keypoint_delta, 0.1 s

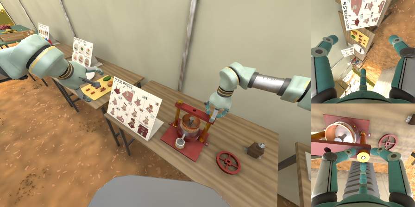R 293 482 406, 1 100 0, 49 -1 -87, 42, tips 0 -29 146, 25 14 146, -25 15 146. L -293 295 432, -11 74 66, 15 67 -73, 130, tips 0 74 147, 63 -36 147, -63 -36 147. Base. Head 6 44. Camera 737, 0 70 72, 100 0 0

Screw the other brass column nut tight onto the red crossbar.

R500500500478500472520501530t500500500i500501500m501500500 L500500500501503497499497503t500501500i500500500m500500500 B500500500 E500500
